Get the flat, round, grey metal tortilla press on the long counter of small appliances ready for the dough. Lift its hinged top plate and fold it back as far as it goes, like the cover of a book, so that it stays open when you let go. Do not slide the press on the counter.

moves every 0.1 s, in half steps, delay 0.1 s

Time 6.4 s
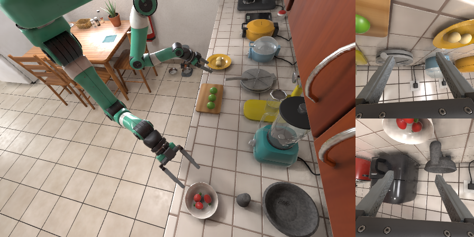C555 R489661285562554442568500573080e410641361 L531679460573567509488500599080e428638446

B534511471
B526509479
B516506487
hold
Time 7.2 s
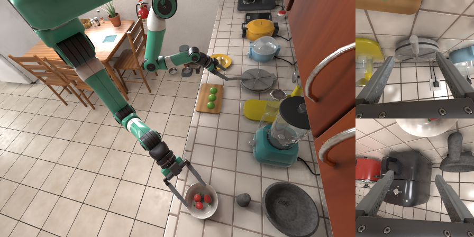C555 R492661274556554438574500567080e417641356 L548679445574567503496500600080e441638440

L500502500500500500483
L504508501501500502500
L506520500499500504464
L511536501500500506500
L513548502499500509478
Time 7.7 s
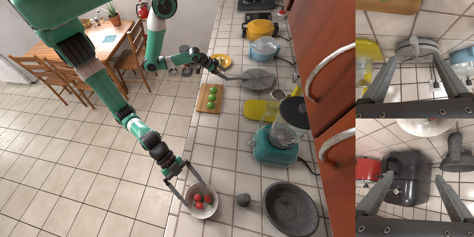C555 R492661274556554437574500567080e417641356 L548682445573569503496500600054e443639440

L513550502499500511500
L509542501
L504530501500500506500
L500520500501500504460
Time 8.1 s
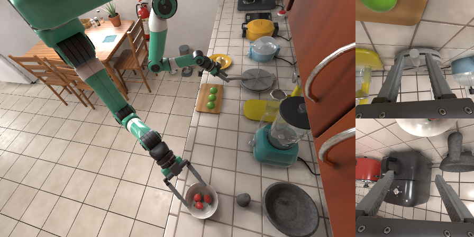C555 R492661274556554437574500567080e417641356 L551690445569572502496500600040e447641440

L500510500
hold
hold
L500500500
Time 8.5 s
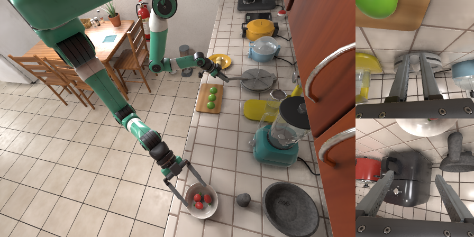C555 R492661274556554437574500567080e417641356 L551691445568573503496500600018e448641441

L500494500499500498500
L502484499501500496500
L506464500500500487500
L513442500500500481500
L523418499502502474500
L534398499501502470500
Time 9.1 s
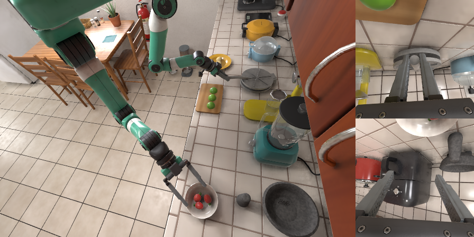C555 R492661274556554437574500567080e417641356 L552686445572569503495500600017e446640441

L549384501502502468500
L564376502501500464500
L578376501503500463500
L591378501501500460500
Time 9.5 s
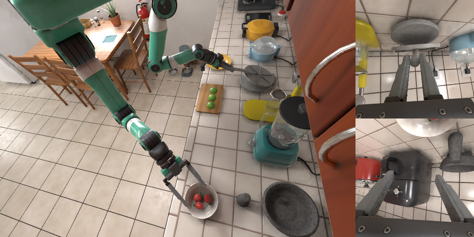C555 R491661274556554438574500567080e417641356 L559666446583556504495500600018e449641441

L600388503502500461500
L608398502500500462500
L614408502500500468500
L619418503501500472500
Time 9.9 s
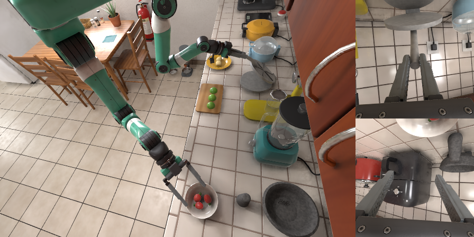C555 R491661274556554438574500567080e417641356 L575646447593537504495500600018e464645441

L625430501501502477500
L627442502500500481500
L631454501500500487500
L631466501
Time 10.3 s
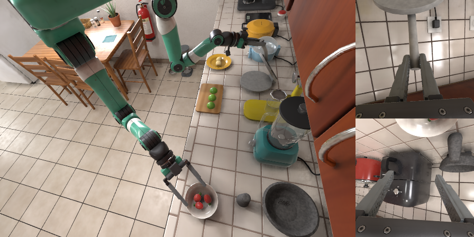C555 R492661274557554438574500567080e417641356 L596632448597525505495500600018e486645442

L633478500
L633488502
L631500501498502507500
L626512500498500513500
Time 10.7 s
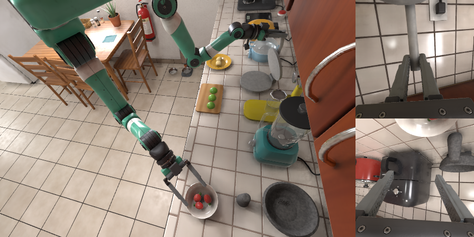C555 R492661274557554438574500567080e417641356 L620627449597523505495500600018e508638443

L618520499498502520500
L605526499499502523500
L588530498497502524500
L575530498499500523500
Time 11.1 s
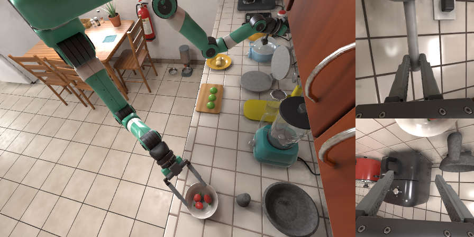C555 R492661274557554438574500567080e417641356 L641629450594534504496500600018e527625444

L558528498498500520500
L546524498499500515500
L530518496499500511500
L520514498
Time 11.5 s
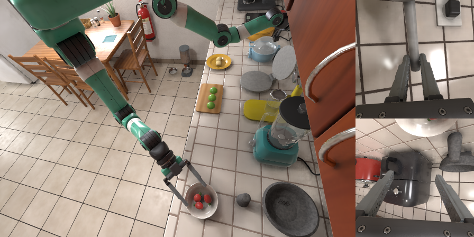C555 R492661274557554438574500567080e417641356 L652633450589546504495500600018e537613445

hold
L504506499501498502500
hold
hold
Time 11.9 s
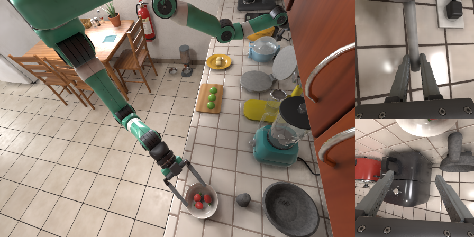C555 R492661274556554438574500567080e417641356 L654634450588547505495500600018e538611445

hold
L499504498500500500510
L499504498500500500507
hold
hold
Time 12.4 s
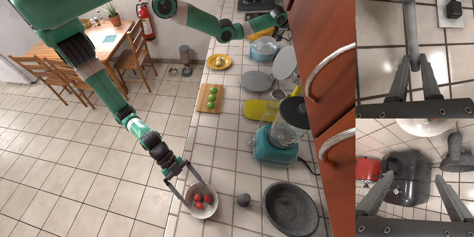C555 R492661274556554437574500567080e417641356 L654634450588547505495500600026e538611444

L496502499
L485502501
L466502499499500498516
L445502499500500494500
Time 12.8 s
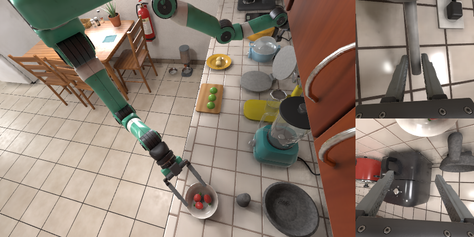C555 R492661274556554437574500567080e417641356 L652634450588547505495500600025e536614444

L422506499501500489540
L403510499501500483540
L391516496501500483540
L387522495499500485540
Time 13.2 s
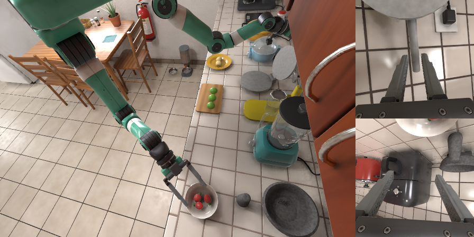C555 R492661274556554437574500567080e417641356 L638635449591540505495500600025e520630444

L389526497501500489540
L389534497500500494540
L398536498501500496527
L408538497499500498500
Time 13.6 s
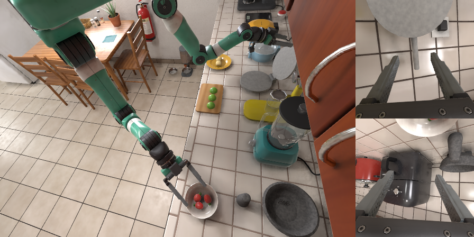C555 R492661274556554437574500567080e417641356 L617640448594535505494500600068e500641443

L428532499500500500500
L449524498499500503500
L472514499
hold
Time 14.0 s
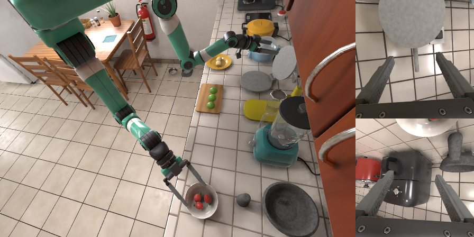C555 R492661274556554437574500567080e417641356 L605645448594535505494500600080e489644442

hold
hold
hold
hold
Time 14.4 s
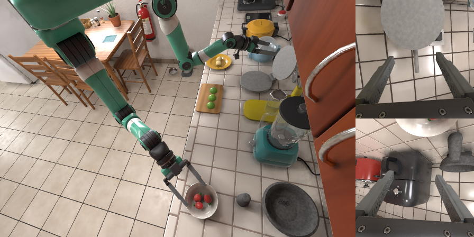C555 R492661274556554437574500567080e417641356 L604646448593535505494500600080e489644442

hold
hold
hold
hold
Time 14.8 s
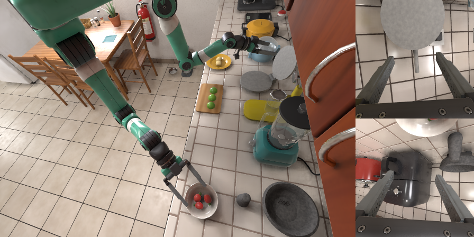C555 R492661274556554437574500567080e417641356 L604646448593535505494500600080e489644442

hold
hold
hold
hold
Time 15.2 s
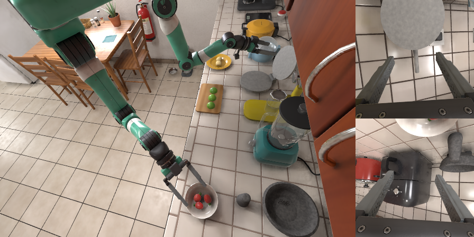C555 R492661274556554437574500567080e417641356 L604646448593535505494500600080e489644442

done
